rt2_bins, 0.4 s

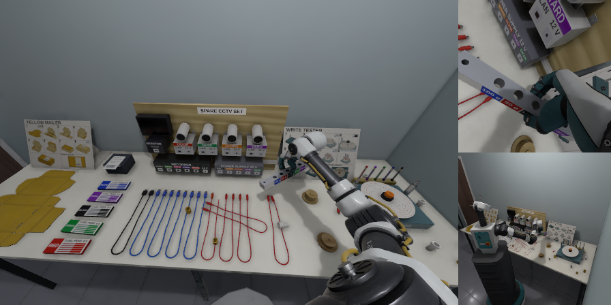R 450 -549 171, -18 -6 -98, 98 1 -19, 30, tips 15 24 124, 24 69 125, 7 69 125, -10 42 56, -22 41 51. Base. Camera 71 -46 738, 70 -35 -62, -45 -89 0

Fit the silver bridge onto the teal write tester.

0 153 117 142 134 105 80 213 128 128 128 128 128 128 128 128 128 128 128 128 128 128 128 128 128 128
